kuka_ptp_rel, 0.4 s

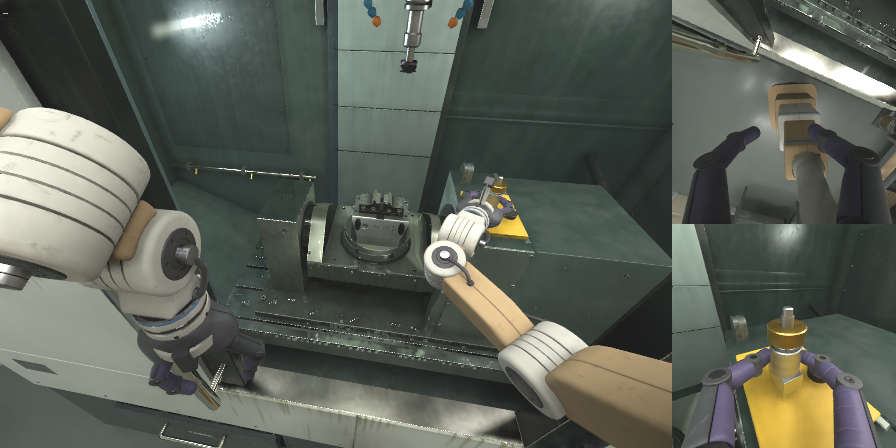R joints 31 14 -20 72 66 -33 92, 568 -541 1215, 58 -79 -18, -81 -59 0, 28, tips 0 -21 145, 0 23 146. L joints 124 4 -111 117 -58 22 -67, 294 80 1231, 0 0 -100, 0 -100 0, 55, tips 0 36 146, 0 -36 146. Torso joints 748. Base. Head -15 40. Camera 99 -24 1627, 74 -20 -64, -26 -97 0

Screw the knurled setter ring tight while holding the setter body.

R: PTP_REL {A1 1.28, A2 1.52, A3 -1.79, A4 2.71, A5 2.46, A6 -3.28, A7 -2.72}
R: GRIP(13.0)
L: PTP_REL {A1 0.06, A2 0.09, A3 0.02, A4 0.07, A5 -0.01, A6 0.03, A7 -0.01}
L: GRIP(55.0)
